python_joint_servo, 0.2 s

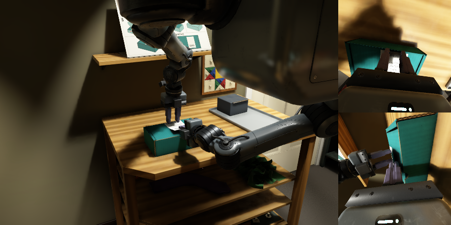R joints 17 9 -78 79 67 -28 -68, 514 -5 887, 97 0 -25, -25 0 -97, 0. L joints 80 -13 -126 34 -57 15 -34, 618 -4 886, 14 0 -99, 0 -100 0, 30. Torso joints 667. Base. Camera -293 367 1308, 87 -34 -37, -37 -93 -3
right.servo_j([0.304, 0.153, -1.368, 1.376, 1.173, -0.487, -1.183])
right.gripper.move(0.000)
left.servo_j([1.405, -0.223, -2.192, 0.597, -1.002, 0.255, -0.585])
left.gripper.move(0.030)
torso.move(0.667)
base.move(0.000, 0.000, 0.000)

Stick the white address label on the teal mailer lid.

right.servo_j([0.303, 0.154, -1.369, 1.381, 1.174, -0.488, -1.185])
left.servo_j([1.405, -0.217, -2.188, 0.610, -0.996, 0.242, -0.581])
